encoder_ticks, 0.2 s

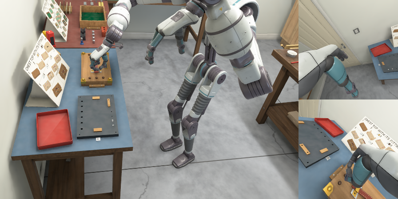R joints 67 59 -78 114 34 -62 66, 643 -245 921, 1 0 -100, 100 1 1, 0, tips 24 46 133, 27 68 135, 9 56 79. L joints 79 55 -22 103 64 -109 25, 646 427 1414, 0 0 -100, -100 0 0, 119, tips 21 14 152, 30 -130 154, 6 -130 154. Torso joints 554. Base. Camera 1180 1110 1906, -45 -63 -64, -86 51 10
2811,2724,1155,3349,2433,1345,2795,0,24,46,133,27,68,135,9,56,79,2942,2678,1799,3225,2773,807,2330,119,21,14,152,30,-130,154,6,-130,154,554,0,0,2048

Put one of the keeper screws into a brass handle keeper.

2805,2775,1153,3347,2454,1392,2768,0,25,51,130,28,63,133,9,55,80,2940,2678,1798,3224,2772,808,2329,119,21,14,152,30,-130,154,6,-130,154,555,0,0,2048
